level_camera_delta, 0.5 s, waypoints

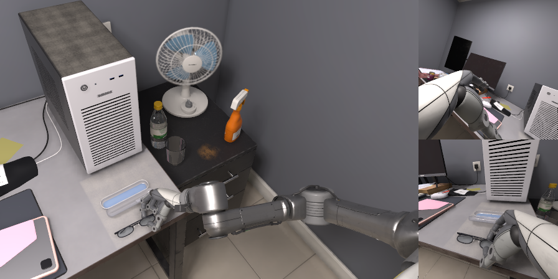R -102 909 515, -50 79 -36, -58 0 81, 7, tips 17 34 122, 19 66 123, 7 48 68, -11 46 61. L -174 624 185, -17 43 89, 94 34 1, 104, tips 9 10 133, 25 -112 135, 7 -113 135, -11 -113 131. Camera 913, 6 73 68, 100 -9 0

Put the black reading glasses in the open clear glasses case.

R492435518500500500496t500503500i500499500m500500503r500500501 L500500500500500500500
